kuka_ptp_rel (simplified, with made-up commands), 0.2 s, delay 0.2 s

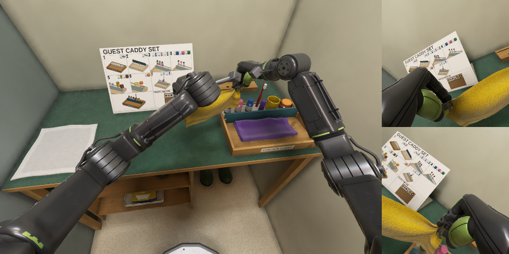R joints 54 29 -29 80 54 -63 0, 662 -175 216, 23 25 -94, 87 38 32, 0, tips 16 31 124, 23 46 124, 4 45 125, -13 47 122, -28 49 109. L joints 57 1 -53 91 -5 -103 71, 586 -3 214, 32 0 -95, -87 -39 -29, 1, tips 13 -31 124, 17 -47 124, 5 -46 125, -13 -47 122, -28 -49 109. Torso joints 433. Base. Head 0 48. Camera 103 -2 600, 67 0 -75, 0 -100 0

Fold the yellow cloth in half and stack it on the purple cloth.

R: PTP_REL {A1 0.01, A2 -0.10, A3 -0.05, A4 -0.06, A5 -0.09, A6 0.06, A7 0.03}
L: GRIP(0.0)
